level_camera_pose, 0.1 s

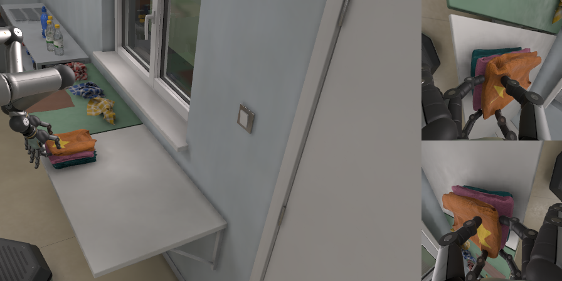R -594 1187 1565, 41 83 38, -68 56 -47, 31, tips 0 -28 146, 23 101 131, 0 21 146, -23 106 126. L -657 1186 1659, 51 82 25, 68 -56 47, 29, tips 0 26 146, 23 -102 129, 0 -21 146, -23 -101 131. Base. Camera 2049, 7 55 83, 99 -12 0
R352797641541583538432556453031t500500500i500500500m500500500r500500500 L336797665551582525568444547029t500500500i500500500m500500500r500500500 B500500500

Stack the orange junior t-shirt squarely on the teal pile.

R352797641541583538432556453047t500493499i500505497m500512501r500497503 L336797665551582525568444547046t500509499i500499500m500488501r500496497
